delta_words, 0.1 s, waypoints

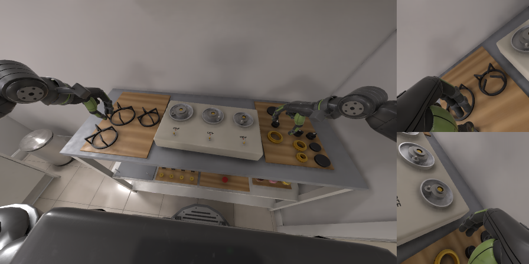R 344 414 343, -1 100 0, -40 -1 92, 66, tips 15 6 125, 24 87 126, 6 88 125, -10 40 66, -22 39 60. L -339 351 343, 0 100 0, -10 0 -100, 13, tips 15 -33 124, 24 -61 125, 6 -61 125, -10 -40 66, -21 -39 59. Base. Camera 546, 0 80 60, 100 0 0

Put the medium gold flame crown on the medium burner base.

R right 85 down 26 near 24 cw 2t500500500i500499500m500500500r500500500l500499500 L right 0t500500500i500500500m500500500r500500499l501500499 B500501499
